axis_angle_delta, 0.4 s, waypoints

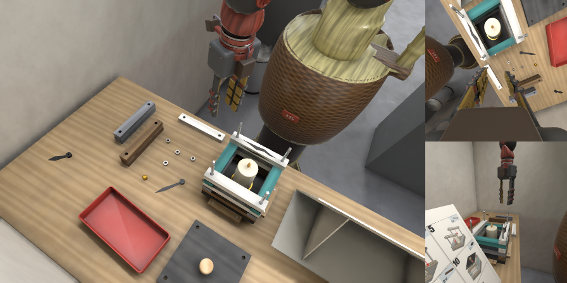R 450 -127 241, 0 -1 -100, 95 -32 1, 44. Base. Camera 813 66 695, -48 -27 -83, -60 80 8

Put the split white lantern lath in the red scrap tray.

position: -2.9 10.5 -3.4; rotation: 0.02 0.02 1.00 21.2
base: 0.0 0.0 0.0
